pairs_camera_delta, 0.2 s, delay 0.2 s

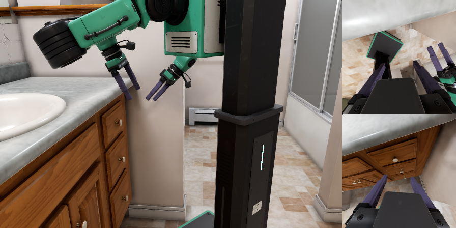R -83 -71 1122, -66 71 23, 33 -1 94, 66. L -141 -84 941, 41 83 38, 21 -49 85, 80. Camera 638, -2 -95 -30

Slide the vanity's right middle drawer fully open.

R: position x=-21 y=+32 z=+15 rotation rx=-0.1 ry=-4.4 rz=+1.0 grip=-3 | L: position x=+19 y=+16 z=+15 rotation rx=-2.3 ry=-6.3 rz=+1.1
